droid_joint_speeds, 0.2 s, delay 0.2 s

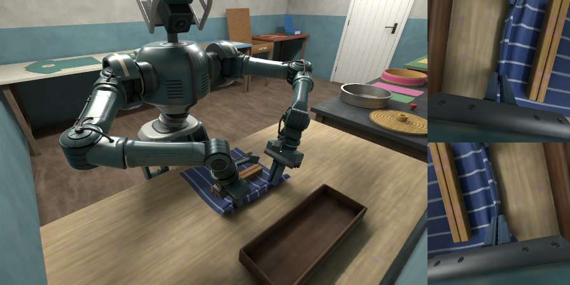R joints 79 35 -88 92 -89 68 -35, 491 -78 29, 2 35 -94, 100 -1 2, 2. L joints 88 34 -101 92 -81 61 -37, 493 77 29, 1 -34 -94, -100 2 -2, 7. Torso joints 366. Base. Camera 832 -419 525, -68 51 -52, 60 80 -1

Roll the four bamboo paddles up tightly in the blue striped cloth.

[0.13, 0.31, -0.02, 0.89, -0.56, -0.08, 0.64, 1.00, 0.30, 0.29, -0.16, 0.87, -0.61, -0.20, 0.72, 0.95, 0.001, 0.000, 0.000, 0.00]
